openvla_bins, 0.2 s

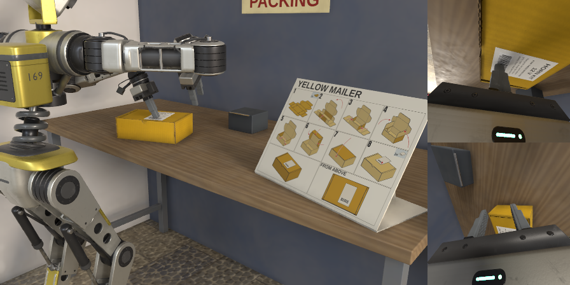R -57 -160 1469, 16 72 68, -29 69 -66, 50. L -214 -102 1540, 41 90 13, 33 -28 90, 0. Base. Camera 438, -1 -96 -29

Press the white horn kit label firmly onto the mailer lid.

128 128 128 128 128 128 116 128 123 127 128 128 128 0 128 128 128
